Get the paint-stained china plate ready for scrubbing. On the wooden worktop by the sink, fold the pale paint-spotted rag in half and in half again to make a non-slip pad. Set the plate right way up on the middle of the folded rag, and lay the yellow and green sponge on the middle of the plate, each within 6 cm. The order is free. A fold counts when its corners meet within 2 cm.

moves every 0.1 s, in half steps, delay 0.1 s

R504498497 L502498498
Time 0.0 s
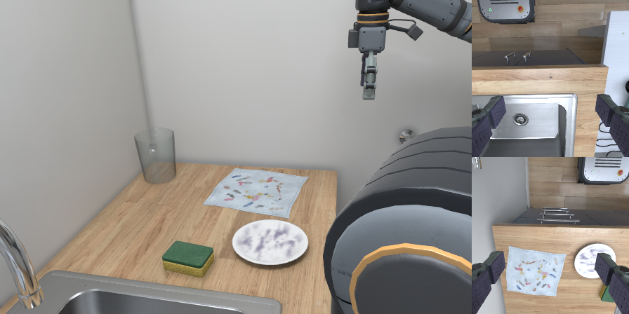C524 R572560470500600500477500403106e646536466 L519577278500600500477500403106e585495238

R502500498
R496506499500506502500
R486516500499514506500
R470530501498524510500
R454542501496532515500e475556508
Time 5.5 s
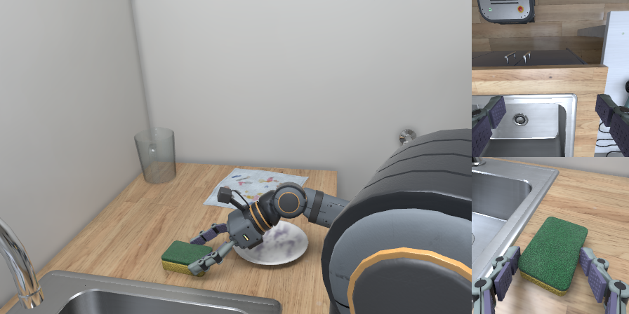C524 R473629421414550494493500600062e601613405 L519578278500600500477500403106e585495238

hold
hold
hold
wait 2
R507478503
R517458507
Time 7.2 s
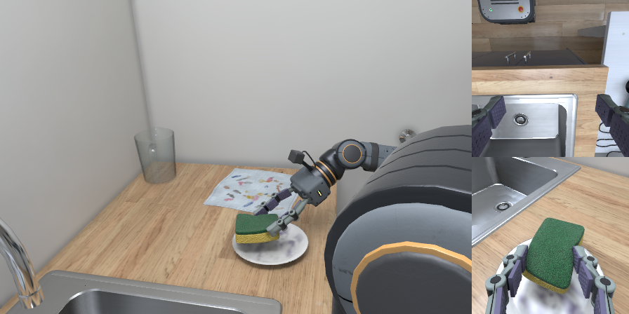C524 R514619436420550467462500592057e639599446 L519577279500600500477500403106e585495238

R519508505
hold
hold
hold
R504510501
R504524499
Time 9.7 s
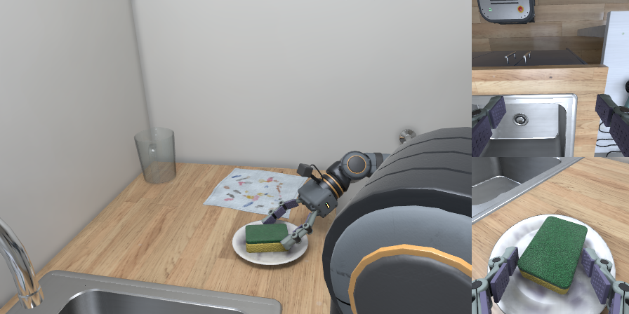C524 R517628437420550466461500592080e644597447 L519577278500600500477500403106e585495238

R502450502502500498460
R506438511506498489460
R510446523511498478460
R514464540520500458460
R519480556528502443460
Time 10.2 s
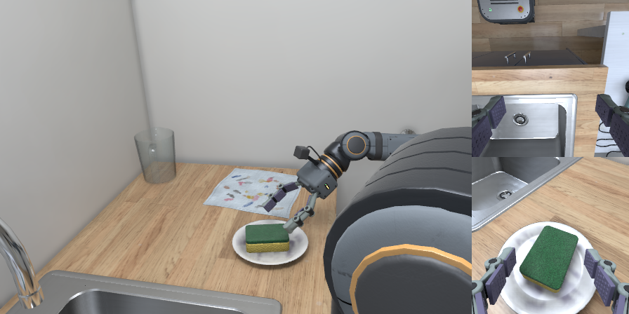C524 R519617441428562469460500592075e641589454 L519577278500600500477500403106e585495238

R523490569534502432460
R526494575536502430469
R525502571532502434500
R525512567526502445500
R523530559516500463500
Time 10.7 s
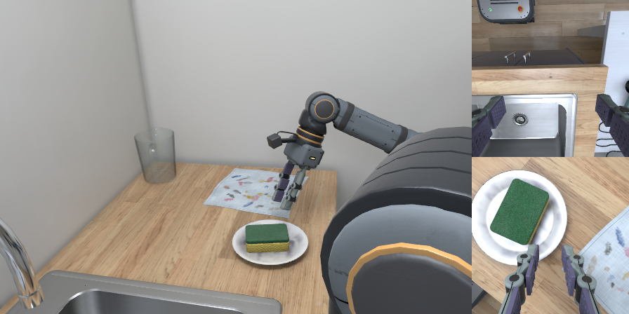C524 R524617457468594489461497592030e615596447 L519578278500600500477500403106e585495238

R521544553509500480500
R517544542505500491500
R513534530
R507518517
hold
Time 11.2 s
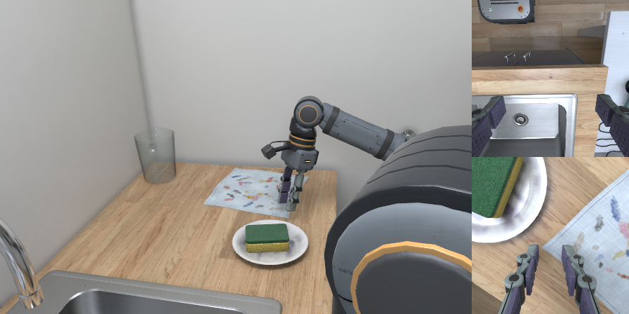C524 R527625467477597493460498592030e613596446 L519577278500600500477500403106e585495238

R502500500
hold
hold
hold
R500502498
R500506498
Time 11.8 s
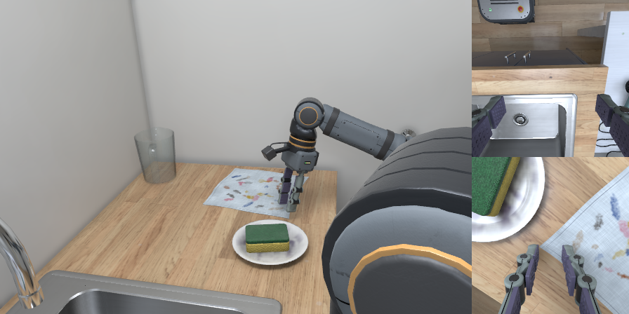C524 R527626467477597493460497592030e613596446 L519577278500600500477500403106e585495238

R497510496
R499510496
R500510498
R502510498
R502510500
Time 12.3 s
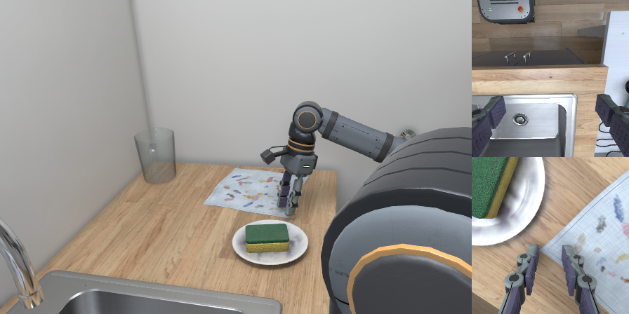C524 R526628466477597493460497592030e613597445 L519577278500600500477500403106e585495238

R502510500
R502510500
R502510498
R502510498
R502510500
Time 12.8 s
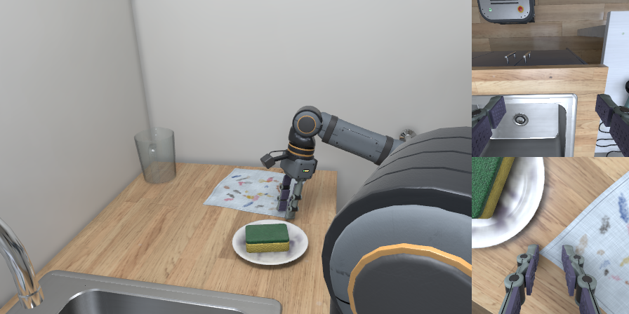C524 R526631466477597493460497592030e613597445 L519577278500600500477500403106e585495238

R502498500
hold
hold
hold
hold
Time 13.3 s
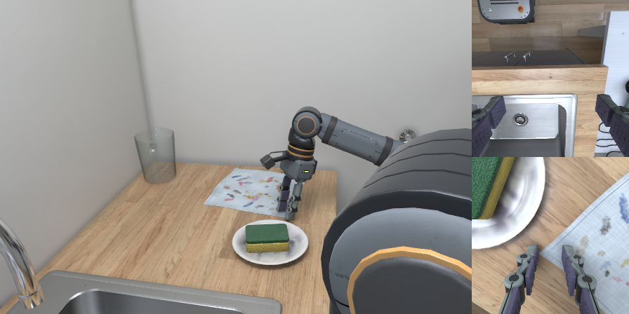C524 R526631466477597493460497592030e613597445 L519578278500600500477500403106e585495238

hold
hold
R502500500
R502502500500500500494
R500504502
R499504506500500500490
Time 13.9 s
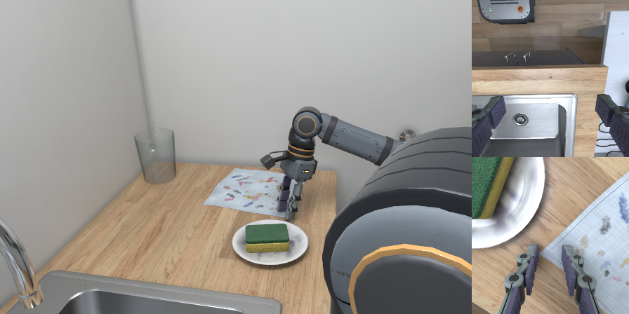C524 R526631466477597493460497592026e613597444 L519577278500600500477500403106e585495238

R497504509
R497504509500500502493
R497504509
R498504510500500500493
R496502513502502500493
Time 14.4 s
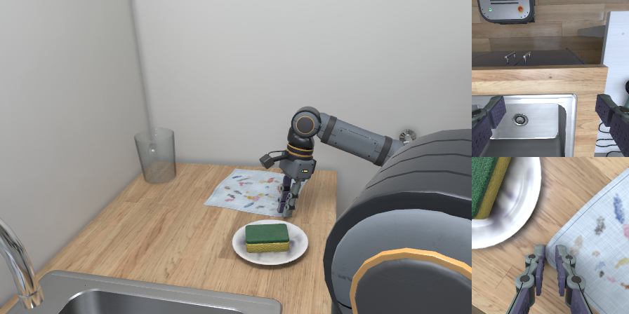C524 R525631468477597493460497592012e612597445 L519578278500600500477500403106e585495238

R496502513
R499502508500500500495
hold
hold
R501462504511502504500
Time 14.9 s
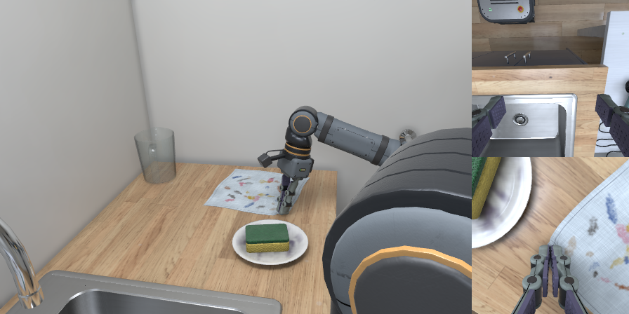C524 R524631469477597493460497592001e611596445 L519577278500600500477500403106e585495238

R500426510520502509500
R490398524530502513500
R478396540537500514500
R463404560540498512500
R451422576538494508500
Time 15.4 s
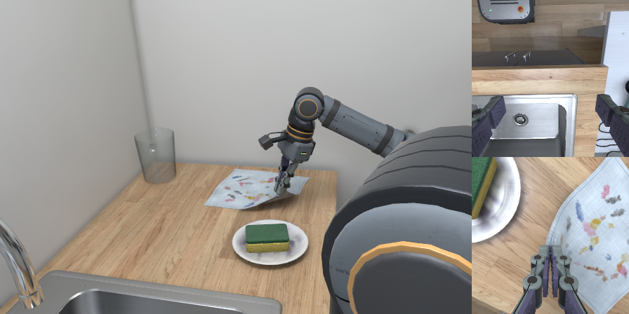C524 R521614475469594513462476589001e609593447 L519577278500600500477500403106e585495238

R444450592529488504500
R439474599522482499500
R439500603520478497500
R441522598522476497500
R445546588529470502500
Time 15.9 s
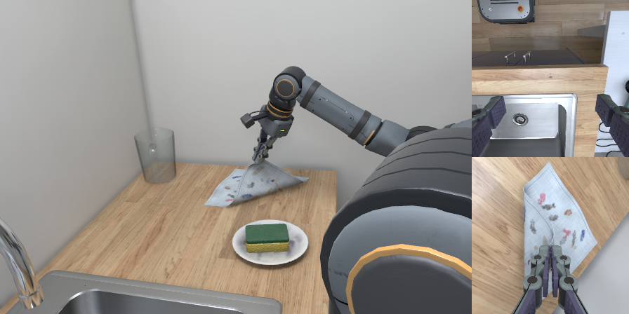C524 R508606497466590527452459578001e592583445 L519577278500600500477500403106e585495238

R447560575537464506500
R441564550546458509500
R431554527550452508500
R420536496551448502500
R415518473550444494500
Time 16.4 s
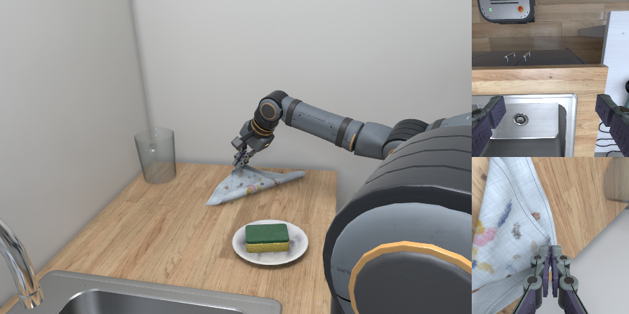C524 R493619511453578540434438543001e586582441 L519577279500600500477500403106e586495238

R418506452545444487500
R430502442541446479500
R451498447531456479500
R471498460522468482500
R487496480513484490500
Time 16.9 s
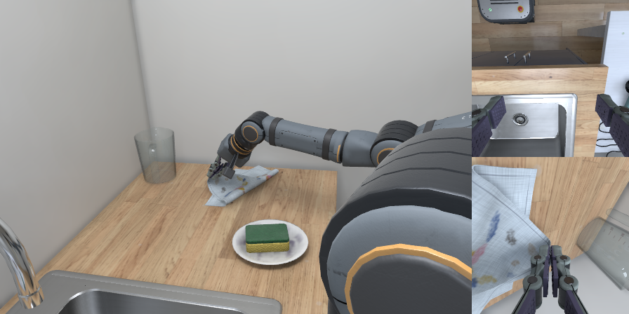C524 R477621501445572543419442494001e578578434 L519578278500600500477500403106e585495238

hold
hold
hold
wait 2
R506496497
hold
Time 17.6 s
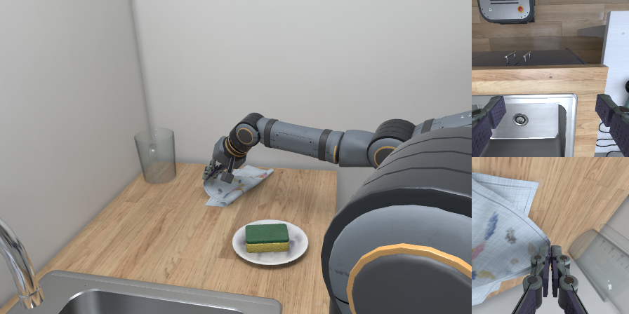C524 R475621499446572543417445488001e577578433 L519577278500600500477500403106e586495238

hold
hold
hold
R510500486503494493500
R516504473506488487500
R525510464509482480500
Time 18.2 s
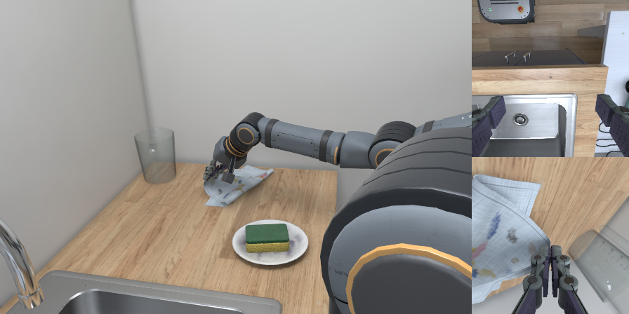C524 R477621497447573543416448484001e578581433 L519577278500600500477500403106e585495238

R528512461510480476500
R526516461510480474500
R522518462510482476500
R515516469509486482500
R511510480506490487500
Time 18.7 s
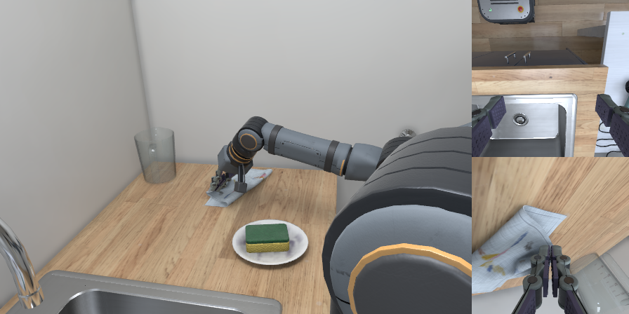C524 R481625489454578542412464469001e581586430 L519577278500600500477500403106e585495238

R506506489503494493500
hold
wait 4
R502496500
hold
hold
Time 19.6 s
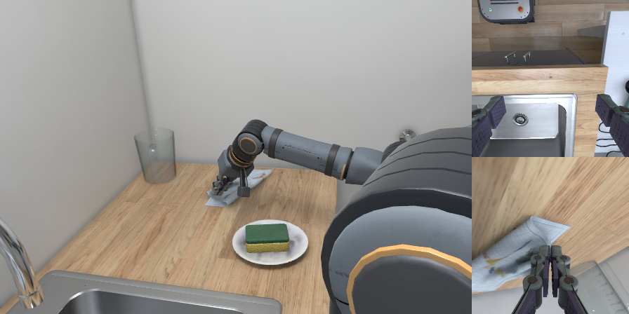C524 R482626487455579542412469465001e581588429 L519577278500600500477500403106e585495238

R502498500
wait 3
R512476500485510492500
R522456501470518487500
R535438501461528482500
R546442499460532480500
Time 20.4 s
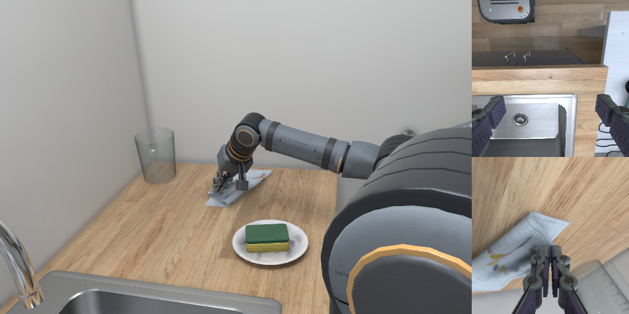C524 R484621488462586535408470475001e577580431 L519578278500600500477500403106e585495238

R553448500465534483500
R555460502472532486500
R547474501480524489500
R533484501487516492500
R518494499
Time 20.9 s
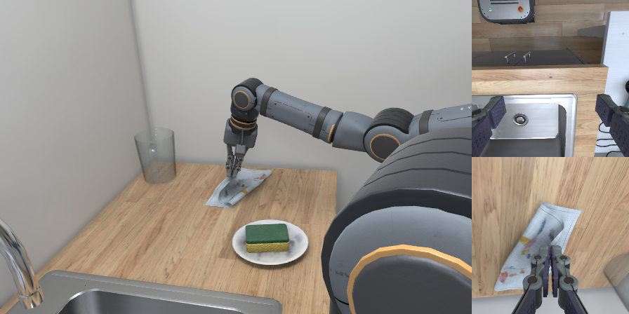C524 R494612488479596521403478504001e575571435 L519577278500600500477500403106e585495238

R508496499498504498500
R506498499
hold
hold
hold
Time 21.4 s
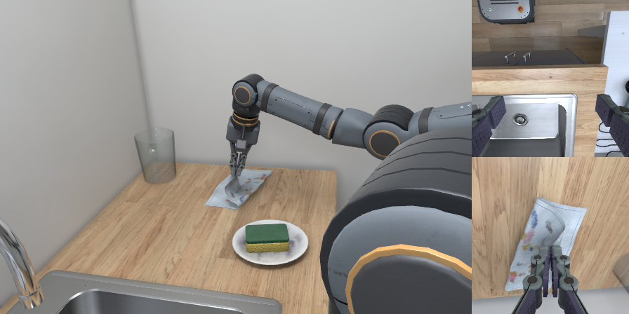C524 R495612488481596520402479507001e575571436 L519578278500600500477500403106e585495238

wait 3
R529492506499496496500
R557488513501492492500
R580494520508488497500
R581506516514486502500
R569522503515482504500
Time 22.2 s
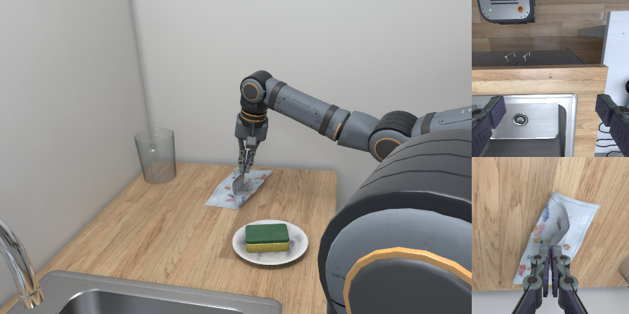C524 R503610490482596520402482502001e581577439 L519578278500600500477500403106e585495238

R549532492512480500500
R528532485508482497500
R512526486503488495500
R505514491499492496500
R503504495
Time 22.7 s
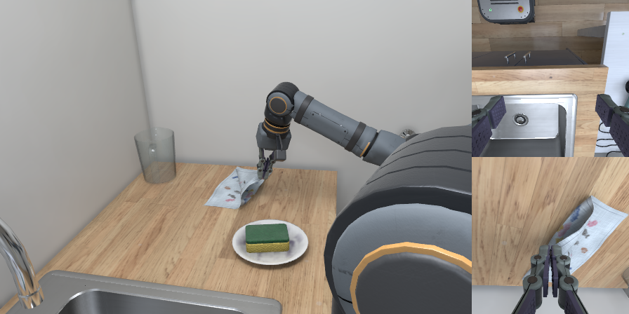C524 R513617489479594526403482487001e595590441 L519578278500600500477500403106e585495238

hold
hold
hold
hold
R475494496492498489500
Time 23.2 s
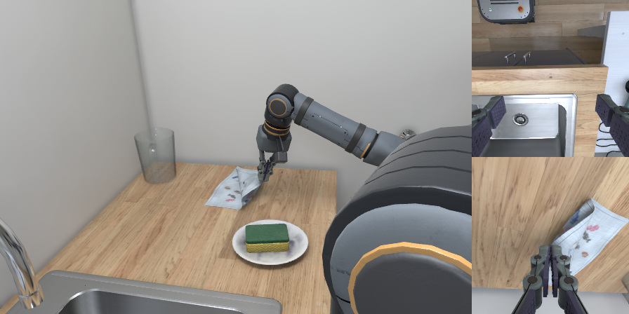C524 R513617489479594525403482486001e595590441 L519577278500600500477500403106e585495238

R448490492485496480500
R425486485487492484500
R416490483495490495500
R419498484509488507500
R423508488517488518500
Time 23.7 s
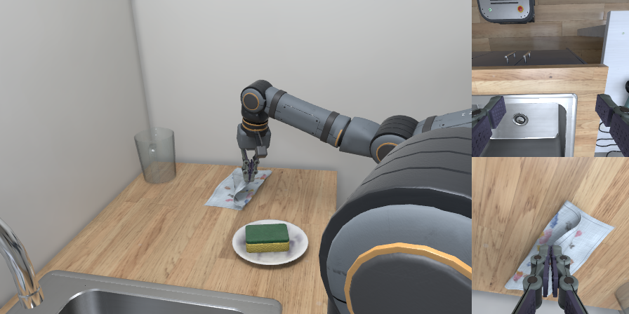C524 R499616487486598517402489483001e575572435 L518578278500600500477500403106e585495238

R434520492521486521500
R443526495521486519500
R459524496518490513500
R473518498513494508500
R488508498
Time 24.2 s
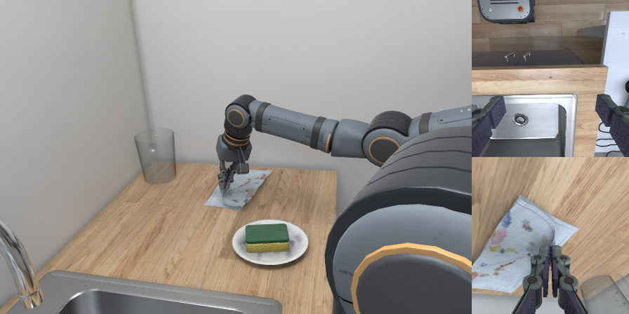C524 R485621486473592529406481471001e573573430 L519577278500600500477500403106e585495238

hold
hold
hold
hold
hold
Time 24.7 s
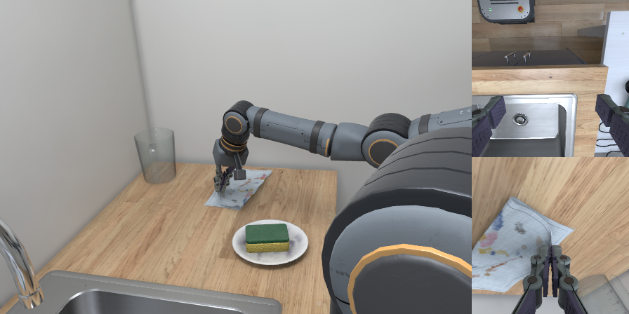C524 R484622485472591531406481470001e572573430 L519577278500600500477500403106e586495238

hold
R506498499
hold
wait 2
R497510494508494501500
R492522489514490500500
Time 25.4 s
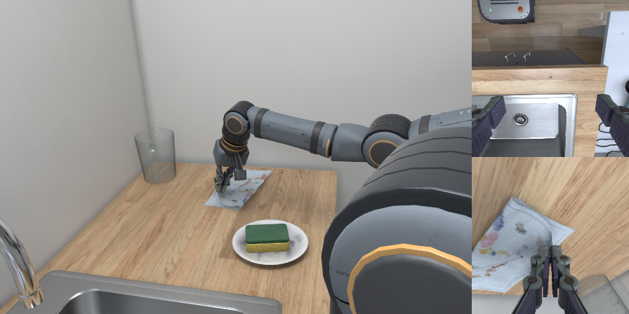C524 R484623485471590532407481469001e573574430 L519577278500600500477500403106e585495238

R487530484516488499500
R487526484512488500500
R492520489508492501500
R495512495
R499506496502498500500
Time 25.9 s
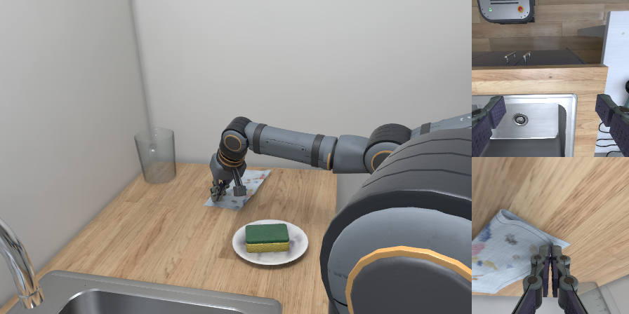C524 R481629483469587538409485461001e573578426 L519578278500600500477500403106e585495238

R502500498500498500500
hold
hold
R504498499
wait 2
R504496499500500500520
hold
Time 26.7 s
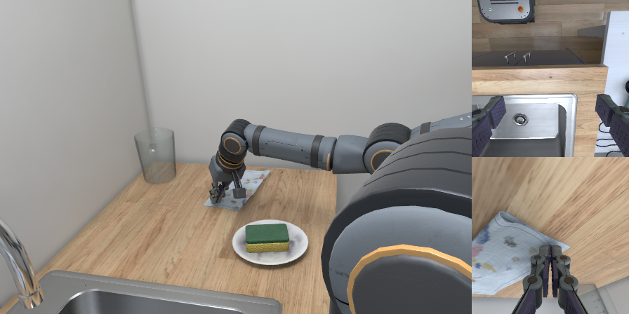C524 R481629483469587537409485460001e572577426 L519577278500600500477500403106e586495238

hold
hold
hold
hold
R502498500499502504500
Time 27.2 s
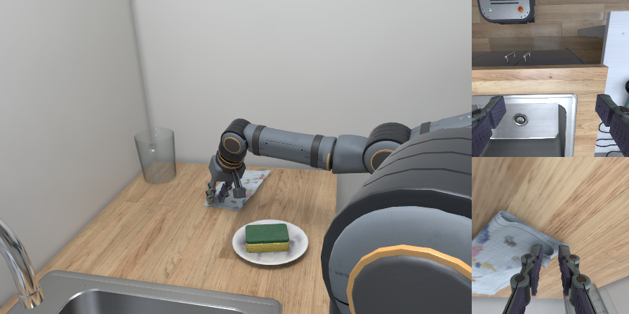C524 R481629483469587537409485460021e572577426 L519578278500600500477500403106e585495238

R492496501489510518500
R481494505477522536500
R473492510471532547500
R472492513469538549500
R470492513471544549500
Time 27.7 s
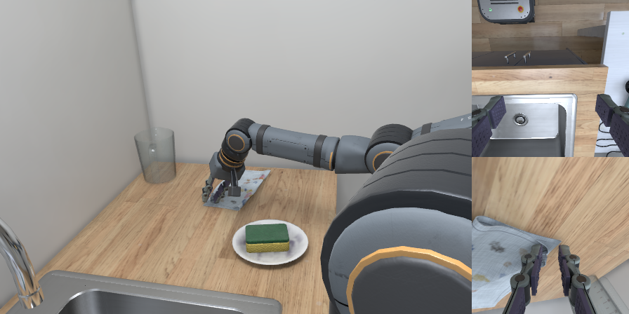C524 R476628484455584531411461478021e575579429 L519578278500600500477500403106e586495238

R472494513477544544500
R479500509483536535500
R485502506490524524500
R492504503494514513500
R498504500
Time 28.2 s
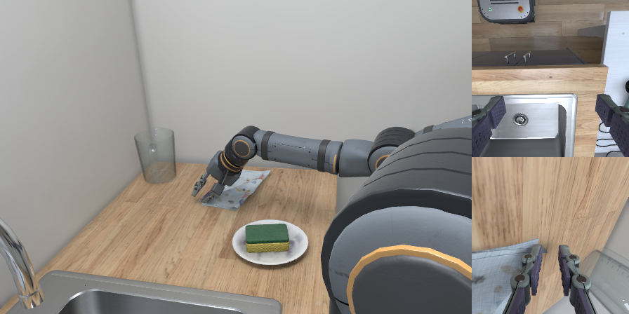C524 R470629487442574534424436509021e576580429 L519578278500600500477500403106e585495238

hold
hold
hold
hold
hold
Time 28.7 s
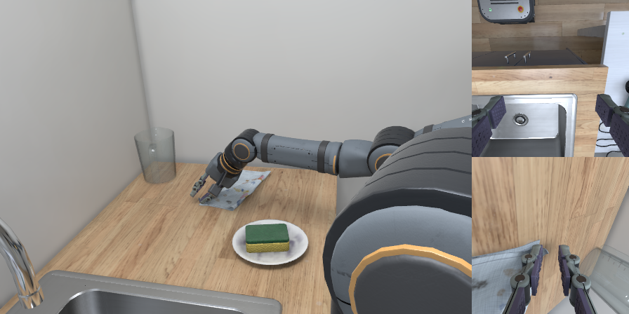C524 R470629487441573534425435511021e575580429 L519577278500600500477500403106e585495238

R510480498502496500500
R516462499506492497537
R524454508513480492500
R527464518522466486500
R533482529531452481500
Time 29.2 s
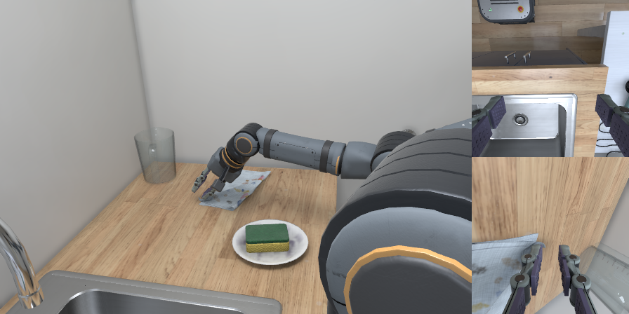C524 R473623487441573533422437501027e579584431 L519578278500600500477500403106e585495238

R534494535537442476500
R536500539538438474500
R536500539540436473500
R536500539540436473500
R536500539540436473500
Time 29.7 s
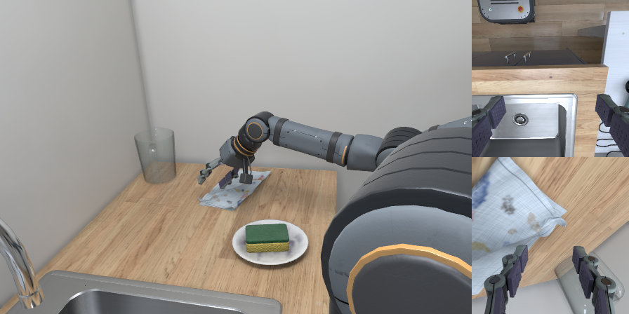C524 R480623496441576528424460448058e583582437 L519577278500600500477500403106e585495238

R538498539540438473500
R538500537538440474500
R542506534533450479500
R543510530526462484500
R538510522517476489500
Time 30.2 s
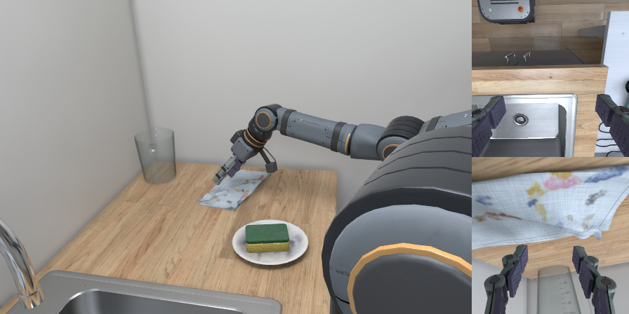C524 R488624505445580524453494412058e586580442 L519577278500600500477500403106e585495238

R530508513
R517504505
hold
R504498499
hold
